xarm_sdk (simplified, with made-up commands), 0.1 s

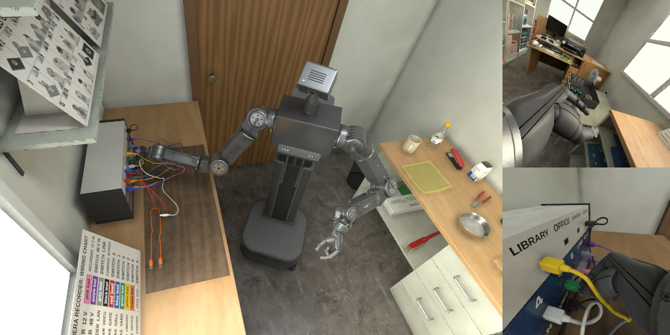R 235 -795 126, 32 -58 -75, -89 -46 -2, 0, tips 11 35 105, 14 44 106, 6 37 62, -8 34 55, -18 32 50. L 501 182 202, 56 -74 -37, -76 -64 11, 13, tips 13 -21 104, 13 -57 105, 5 -36 63, -8 -34 55, -18 -33 50. Base. Camera 1070 -36 1282, -64 -12 -76, -27 96 8
right.set_servo_cartesian([234.9, -794.9, 126.2, -178.7, -41.8, -63.2])
right.set_gripper_position(0)
right.move_thumb(10.7, 35.3, 105.4)
right.move_index(14.5, 44.4, 105.9)
right.move_middle(5.7, 37.1, 61.9)
right.move_ring(-8.2, 33.5, 55.5)
right.move_little(-17.7, 32.4, 50.0)
left.set_servo_cartesian([501.0, 181.5, 202.1, 163.2, -67.0, -34.5])
left.set_gripper_position(136)
left.move_thumb(12.8, -21.2, 104.2)
left.move_index(12.7, -57.1, 105.2)
left.move_middle(5.4, -36.3, 62.6)
left.move_ring(-8.3, -33.9, 55.3)
left.move_little(-18.2, -33.1, 50.1)
base.move(0.0, 0.0, 0.0)

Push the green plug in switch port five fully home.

right.set_servo_cartesian([243.1, -799.4, 126.3, -178.6, -41.9, -63.1])
right.move_thumb(13.7, 53.3, 98.4)
right.move_index(16.5, 26.4, 97.9)
right.move_middle(5.7, 37.1, 58.9)
right.move_ring(-8.2, 33.5, 53.5)
right.move_little(-17.7, 32.4, 48.0)
left.set_servo_cartesian([501.0, 181.7, 202.0, 163.1, -67.0, -34.4])
left.set_gripper_position(141)
left.move_index(12.6, -56.9, 105.2)
left.move_middle(5.3, -37.1, 61.9)
left.move_little(-18.0, -33.3, 49.2)
base.move(-0.1, 0.1, 0.0)
